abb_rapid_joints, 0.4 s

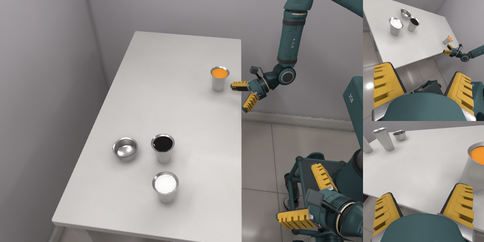R joints 13 60 -4 122 154 59 -20, 565 -153 49, 82 32 -48, 36 -93 0, 87. L joints 38 17 -5 114 53 57 75, 469 364 279, 49 -66 -56, -52 -74 42, 87. Torso joints 115. Camera 675 691 840, 8 -66 -75, -99 -13 1
T_ROB_R: MoveAbsJ [13.2,59.6,-3.9,122.2,154.1,59.2,-19.9], vmax, fine, tool0;
T_ROB_R: g_MoveTo 86.9;
T_ROB_L: MoveAbsJ [37.8,17.3,-5.0,114.0,52.8,57.3,75.3], vmax, fine, tool0;
T_ROB_L: g_MoveTo 87.0;
Set_torso [115.4];

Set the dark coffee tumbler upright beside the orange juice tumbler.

T_ROB_R: MoveAbsJ [5.4,61.7,-0.4,113.5,155.6,49.4,-19.2], vmax, fine, tool0;
T_ROB_R: g_MoveTo 87.2;
T_ROB_L: MoveAbsJ [37.8,17.2,-5.0,114.0,52.8,57.3,75.3], vmax, fine, tool0;
